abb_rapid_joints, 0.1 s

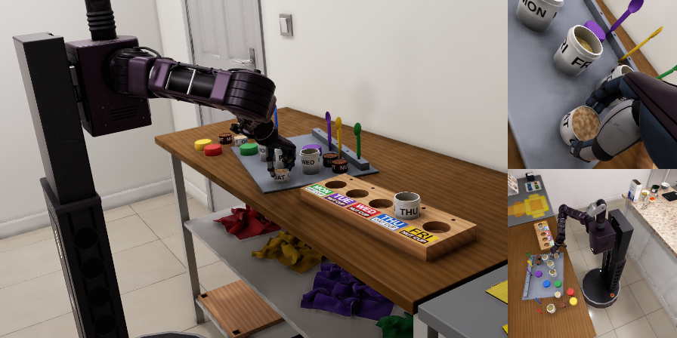R joints 80 65 -112 130 -152 52 -107, 416 -179 41, 0 0 -100, 96 28 0, 45, tips 12 11 104, 20 69 105, 5 68 105, -9 34 55, -18 33 50. Torso joints 700. Base. Camera -260 -1392 549, 42 84 -34, 88 -47 -9
MoveAbsJ [79.7,65.4,-112.0,129.6,-152.3,52.0,-107.5], vmax, fine, tool0;
g_MoveTo 45.1;
Set_thumb [12.5,10.8,104.4];
Set_index [20.0,69.0,105.4];
Set_middle [5.2,67.9,105.0];
Set_ring [-8.5,33.9,55.3];
Set_little [-18.2,32.6,50.0];
Set_torso [699.9];
Set_base [0.0,0.0,0.0];

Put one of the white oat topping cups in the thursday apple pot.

MoveAbsJ [79.1,65.3,-112.0,129.3,-153.0,51.8,-107.2], vmax, fine, tool0;
g_MoveTo 36.7;
Set_thumb [12.5,14.3,104.4];
Set_index [20.0,64.0,105.4];
Set_middle [5.2,62.9,105.0];
Set_ring [-8.8,34.2,54.5];
Set_little [-18.0,32.5,50.1];
